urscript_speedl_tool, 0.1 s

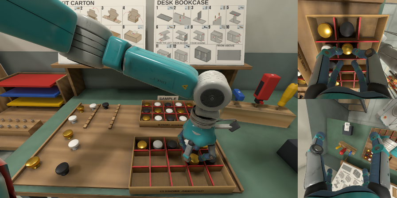R 287 -162 220, 42 91 -1, -72 34 60, 126, tips 0 -73 123, 72 0 123, 0 72 123, -72 0 123. L 133 337 231, 1 100 0, 71 -1 -70, 35, tips 0 24 123, 24 0 123, 0 -24 123, -24 0 123. Base. Head 37 32. Camera 407, 0 53 85, 100 0 0

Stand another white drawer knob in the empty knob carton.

speedl(in_tool([0.000, 0.000, 0.000, 0.00, 0.00, 0.00]), a=5) # right
rq_move(0) # right
set_thumb([0.000, 0.000, 0.000]) # right
set_index([0.000, 0.000, 0.000]) # right
set_middle([0.000, 0.000, 0.000]) # right
set_ring([0.000, 0.000, 0.000]) # right
speedl(in_tool([-0.078, -0.109, -0.015, 0.00, 0.00, 0.00]), a=5) # left
rq_move(184) # left
set_thumb([0.000, 0.000, 0.000]) # left
set_index([0.000, 0.000, 0.000]) # left
set_middle([0.000, -0.010, 0.001]) # left
set_ring([0.000, 0.000, 0.000]) # left
set_base([0.000, 0.000, 0.00])
set_head([0.00, 0.00])
